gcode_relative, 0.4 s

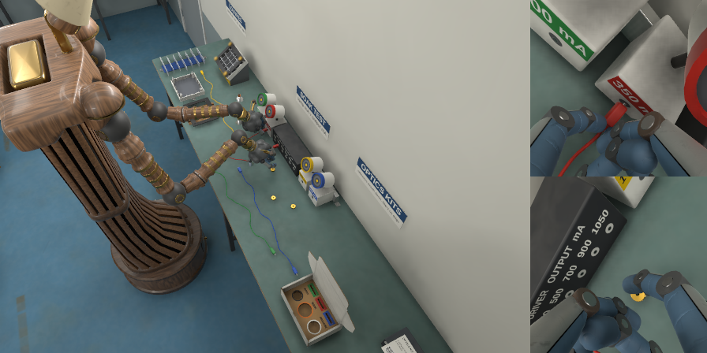R 748 -218 86, 58 -15 -80, -77 20 -60, 0, tips 0 19 150, 20 0 179, 0 -24 109, -20 0 179. L 817 48 52, 58 1 -81, 81 1 58, 0, tips 0 -19 150, 14 -20 174, 0 24 109, -7 -19 172. Base. Camera 187 -1378 1688, 24 54 -80, 91 -42 -2

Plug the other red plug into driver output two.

T1 M100 (thumb) 0.0 -0.4 2.0
T2 G91 G1 X8.4 Y-0.1 Z1.7
